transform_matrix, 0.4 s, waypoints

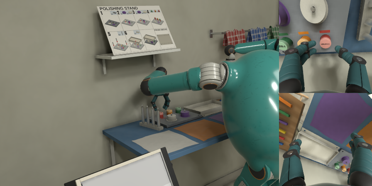R 464 -180 181, -1 0 -100, -73 68 1, 126, tips 0 -75 146, 12 74 147, -12 74 147. L 589 264 85, 14 1 -99, -10 99 0, 50, tips 0 34 145, 12 -33 147, -12 -32 147. Base. Camera -974 928 558, 93 -31 -21, -33 -94 -7
right matrix: -0.680 -0.733 -0.005 0.464 -0.734 0.680 0.003 -0.180 0.001 0.006 -1.000 0.181; gripper: 0.126; thumb: 0.000 -0.075 0.146; index: 0.012 0.074 0.147; middle: -0.012 0.074 0.147
left matrix: -0.984 -0.101 0.145 0.589 -0.100 0.995 0.012 0.264 -0.145 -0.003 -0.989 0.085; gripper: 0.050; thumb: 0.000 0.034 0.145; index: 0.012 -0.033 0.147; middle: -0.012 -0.032 0.147
base: 0.000 0.000 0.000

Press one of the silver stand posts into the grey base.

right matrix: -0.680 -0.734 -0.005 0.464 -0.734 0.680 0.003 -0.180 0.001 0.006 -1.000 0.181
left matrix: -0.984 -0.102 0.143 0.459 -0.101 0.995 0.012 0.241 -0.144 -0.003 -0.990 0.098; gripper: 0.048; thumb: 0.000 0.033 0.145; index: 0.012 -0.031 0.147; middle: -0.012 -0.031 0.147
